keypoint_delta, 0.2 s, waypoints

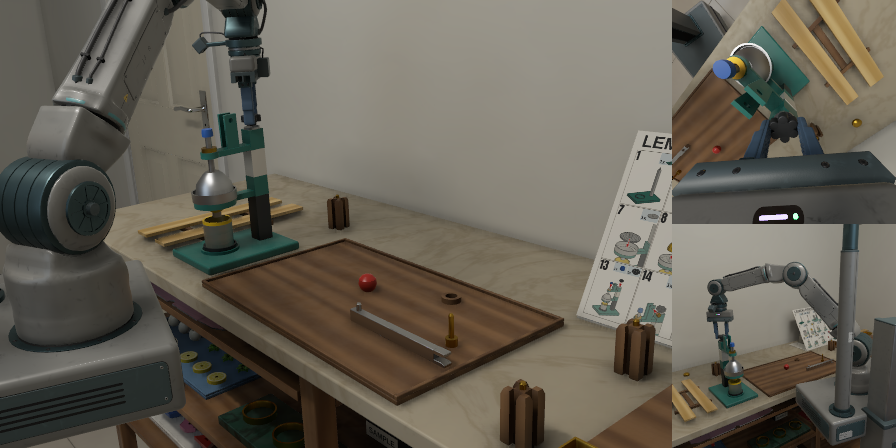R -183 214 1435, 0 100 0, 2 0 100, 35. Camera 486, -2 30 95, 100 6 0

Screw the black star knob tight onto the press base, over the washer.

R499500500479500513522500485
